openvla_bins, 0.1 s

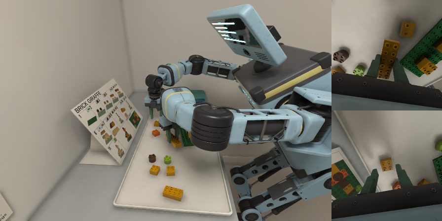R -52 37 1001, 4 90 44, 97 7 -22, 44. L 34 130 813, 6 89 45, 88 -26 40, 30. Base. Camera 531, -5 -90 -44

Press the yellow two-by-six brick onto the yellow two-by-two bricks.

128 128 128 128 128 128 101 142 115 136 129 143 135 47 128 128 128
